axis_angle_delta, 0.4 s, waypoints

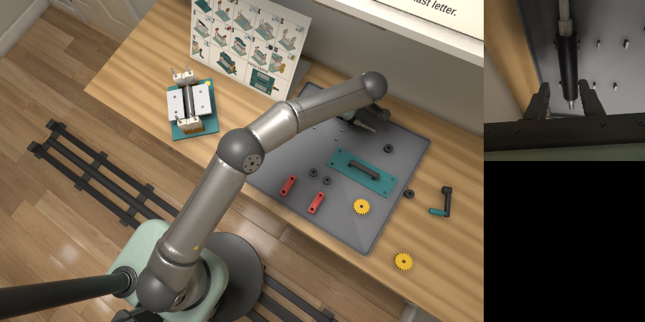R 741 -127 70, 17 25 -95, -98 1 -17, 40. Base. Camera 267 -207 958, 17 27 -95, 54 -83 -14

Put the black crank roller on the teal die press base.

position: 0.0 0.2 -4.4; rotation: -0.25 0.97 -0.05 0.6
base: 0.0 0.0 0.0
